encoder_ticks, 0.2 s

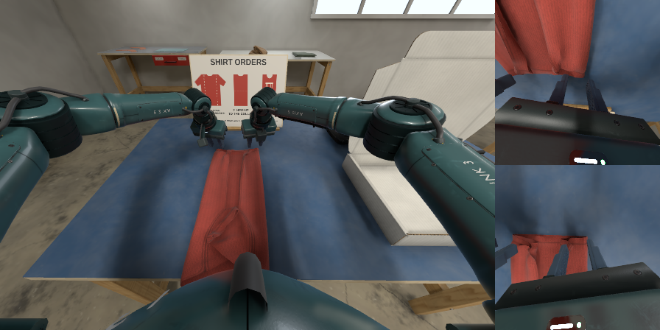R joints 94 8 -102 57 -94 65 -142, 651 -29 54, 37 9 -93, 24 -97 0, 36. L joints 98 22 -109 66 -88 60 -148, 648 122 50, 35 -10 -93, 24 97 -1, 35. Torso joints 290. Base. Head 0 42. Camera 113 0 425, 74 0 -67, 0 -100 0
3116,2141,890,2695,976,2784,430,36,3160,2294,812,2804,1046,2729,368,35,290,0,0,2048,2048,2526

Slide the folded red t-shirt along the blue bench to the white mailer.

3107,2145,891,2694,974,2772,435,36,3150,2292,815,2799,1046,2718,373,35,290,0,0,2048,2048,2527
